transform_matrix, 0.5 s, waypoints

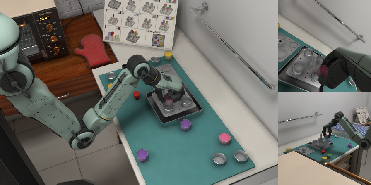R 568 188 924, 0 0 -100, 99 11 0, 28, tips 20 32 148, 31 81 150, 8 79 149, -13 51 67. Camera 385 -657 1866, 5 69 -72, 99 -13 -6
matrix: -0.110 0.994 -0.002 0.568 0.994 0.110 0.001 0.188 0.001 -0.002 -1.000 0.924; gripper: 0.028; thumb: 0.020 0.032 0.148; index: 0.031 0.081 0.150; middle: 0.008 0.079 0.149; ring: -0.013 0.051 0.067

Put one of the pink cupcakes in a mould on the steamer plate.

matrix: -0.109 0.994 -0.001 0.568 0.994 0.109 0.002 0.188 0.002 -0.001 -1.000 0.903; gripper: 0.013; thumb: 0.020 0.038 0.147; index: 0.030 0.077 0.149; middle: 0.008 0.076 0.148; ring: -0.013 0.051 0.068
